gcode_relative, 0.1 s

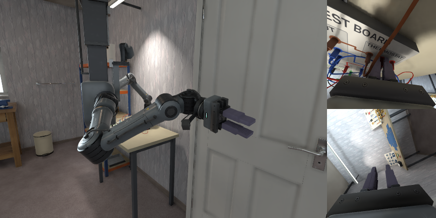R 383 -846 1232, 31 -94 -16, 19 22 -96, 25. L 361 472 856, -40 -33 -85, 64 -77 0, 11. Base. Camera 61 -1154 1355, 31 93 -20, 95 -31 2

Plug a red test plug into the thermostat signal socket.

T2 G91 G1 X1.0 Y1.5 Z-0.1 A-0.7 B0.7 C0.0 S0.2
